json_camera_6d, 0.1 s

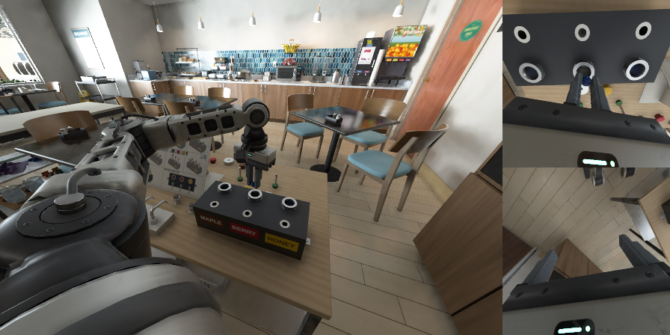R 373 79 -65, 0 84 54, -67 -40 63, 110. L 8 46 513, -1 85 53, -82 -31 48, 16. Base. Head 48 32. Camera 477, 0 -84 -54
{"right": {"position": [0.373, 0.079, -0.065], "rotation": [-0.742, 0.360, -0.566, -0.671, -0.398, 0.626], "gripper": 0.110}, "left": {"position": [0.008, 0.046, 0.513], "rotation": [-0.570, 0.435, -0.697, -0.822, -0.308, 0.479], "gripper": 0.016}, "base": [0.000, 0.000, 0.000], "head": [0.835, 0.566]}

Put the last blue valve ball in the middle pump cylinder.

{"right": {"position": [0.373, 0.079, -0.065], "rotation": [-0.742, 0.360, -0.566, -0.671, -0.398, 0.626], "gripper": 0.110}, "left": {"position": [0.013, 0.057, 0.520], "rotation": [-0.571, 0.439, -0.693, -0.821, -0.307, 0.482], "gripper": 0.000}, "base": [0.000, 0.000, 0.000], "head": [0.833, 0.566]}
